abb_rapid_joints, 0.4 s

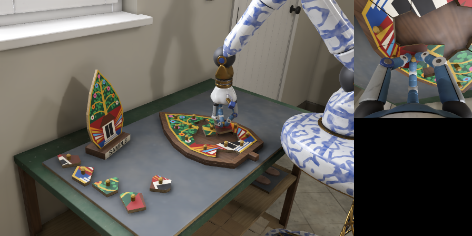R joints -24 35 -6 116 -2 34 -2, 438 104 70, -5 -10 -99, 92 37 -9, 6, tips 0 -12 147, 13 5 146, -7 3 144. Torso joints 508. Base. Camera -149 1094 653, 56 -69 -45, -75 -65 6
MoveAbsJ [-23.5,35.0,-6.0,116.0,-2.4,33.8,-1.8], vmax, fine, tool0;
g_MoveTo 6.4;
Set_thumb [0.0,-11.9,147.3];
Set_index [12.9,5.3,146.4];
Set_middle [-7.0,3.4,144.3];
Set_torso [508.4];
Set_base [0.0,0.0,0.0];

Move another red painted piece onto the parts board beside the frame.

MoveAbsJ [-18.5,33.6,-2.3,118.6,-1.0,30.0,-8.6], vmax, fine, tool0;
g_MoveTo 0.0;
Set_thumb [0.0,-2.5,142.9];
Set_index [-0.2,-3.3,138.8];
Set_middle [2.0,0.4,139.3];
Set_base [0.2,0.0,0.0];
